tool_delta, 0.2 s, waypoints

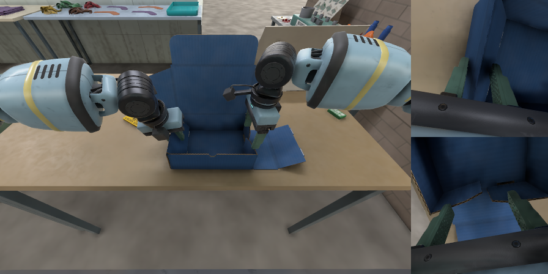R 141 350 323, 0 100 3, -8 -3 100, 79. L -96 377 331, 20 94 28, 98 -21 -1, 32. Base. Head 0 49. Camera 1258, 0 75 66, 100 0 0

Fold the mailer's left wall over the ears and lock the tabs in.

R499500514500500500501 L497493512515510505492 B500500500 E500500
